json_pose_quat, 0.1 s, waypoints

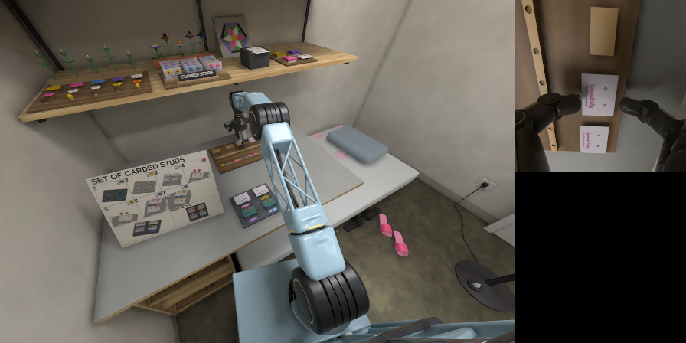R 958 89 810, 0 0 -100, 96 27 0, 48, tips 0 -37 157, 30 125 157, 0 34 160, -30 124 157. Base. Camera 18 186 1496, 67 -15 -72, -22 -98 0
{"arm": {"position": [0.958, 0.089, 0.810], "rotation": [0.002, -0.606, -0.796, -0.001], "gripper": 0.048, "thumb": [0.000, -0.037, 0.157], "index": [0.030, 0.125, 0.157], "middle": [0.000, 0.034, 0.160], "ring": [-0.030, 0.124, 0.157]}, "base": [0.000, 0.000, 0.000]}

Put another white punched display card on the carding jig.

{"arm": {"position": [0.958, 0.089, 0.804], "rotation": [0.002, -0.606, -0.796, -0.002], "gripper": 0.047, "thumb": [0.000, -0.037, 0.158], "ring": [-0.030, 0.125, 0.156]}, "base": [0.001, 0.000, -0.001]}
